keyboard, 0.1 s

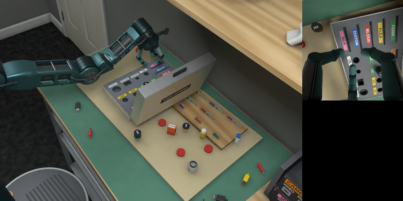R 17 932 1082, 17 99 4, -8 5 -100, 45, tips 0 -31 152, 27 15 152, -27 15 152. Base. Camera 1900, 1 75 67, 100 -1 0

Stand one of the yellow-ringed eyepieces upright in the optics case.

> d4 f1 w24 i1 l2 x1
